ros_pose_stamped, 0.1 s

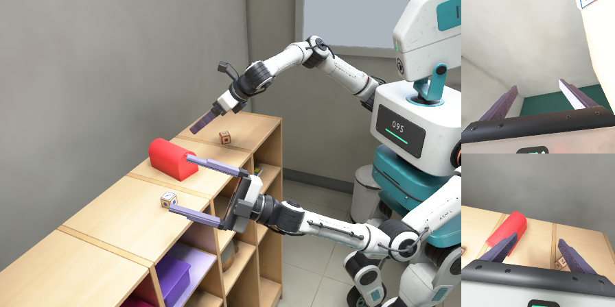R 686 -246 129, 56 -50 -66, -67 -75 0, 110. L 817 129 170, 86 -28 42, 47 15 -87, 112. Camera 869 799 639, -21 -83 -52, -96 29 -8
right_pose: {position: {x: 0.6863, y: -0.2464, z: 0.1289}, orientation: {x: 0.850, y: -0.324, z: 0.387, w: 0.148}}
right_gripper: {position: 0.1100}
left_pose: {position: {x: 0.8168, y: 0.1292, z: 0.1695}, orientation: {x: -0.248, y: 0.478, z: -0.602, w: 0.589}}
left_gripper: {position: 0.1120}

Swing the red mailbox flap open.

right_pose: {position: {x: 0.6864, y: -0.2468, z: 0.1288}, orientation: {x: 0.850, y: -0.324, z: 0.387, w: 0.148}}
left_pose: {position: {x: 0.8070, y: 0.1017, z: 0.1611}, orientation: {x: -0.182, y: 0.521, z: -0.575, w: 0.603}}
